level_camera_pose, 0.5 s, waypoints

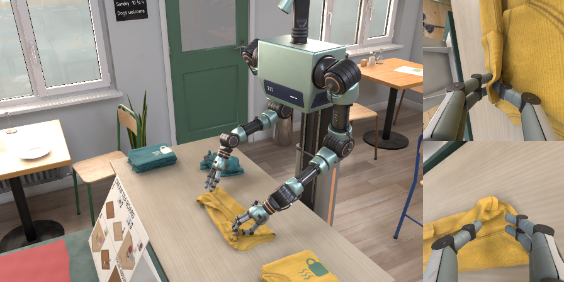R -40 973 1535, -40 82 -42, -24 35 91, 39, tips 0 -29 146, 12 27 147, -12 28 147. L 66 1001 1243, -77 63 -12, 62 78 11, 0, tips 0 6 143, 12 -9 145, -12 -8 145. Base. Camera 1035, -2 43 90, 100 4 0
R490743634460582458476535591039t500500500i500500500m500500500 L517750561423563488562578511000t500500500i500500500m500500500 B500500500

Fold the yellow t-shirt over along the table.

R490737634477592469482527595040 L516750561t500483490i500515493m500515493
